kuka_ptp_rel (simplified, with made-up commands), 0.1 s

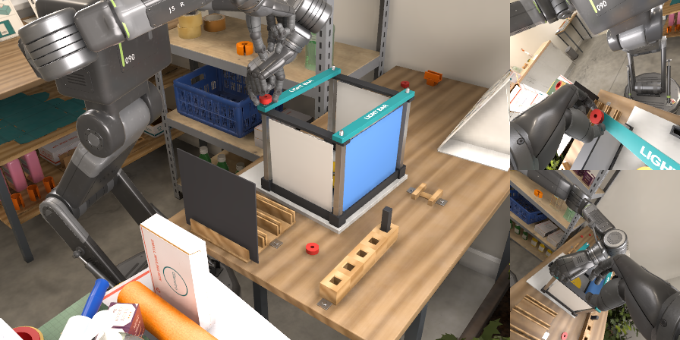R joints 116 39 -93 87 130 -66 -32, 470 -78 1226, 3 9 -100, 17 98 10, 23, tips 15 28 125, 24 66 126, 7 66 126, -10 40 66, -22 39 59. L joints 88 18 -77 77 121 -94 -76, 417 5 1070, 0 1 -100, 76 65 1, 16, tips 16 -25 124, 15 -68 125, 6 -44 63, -10 -41 57, -22 -41 52. Torso joints 340. Base. Camera 918 -1007 1629, -39 73 -56, 90 44 -5

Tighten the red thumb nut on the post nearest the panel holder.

R: PTP_REL {A1 0.09, A2 0.04, A3 0.07, A4 -0.08, A5 0.07, A6 -0.14, A7 -0.03}
L: PTP_REL {A1 1.12, A2 3.56, A3 -1.63, A4 5.48, A5 -2.65, A6 7.63, A7 11.38}
L: GRIP(18.2)
L: SET_thumb({thumb_x 0.5, thumb_y 1.2, thumb_z 0.0})
L: SET_index({index_x 0.3, index_y -1.0, index_z 0.0})
L: SET_middle({middle_x 0.0, middle_y 1.1, middle_z 3.0})
L: SET_ring({ring_x 0.0, ring_y -0.1, ring_z 1.7})
L: SET_little({little_x 0.5, little_y 1.8, little_z 1.6})
SET_torso({t1 -1.1})
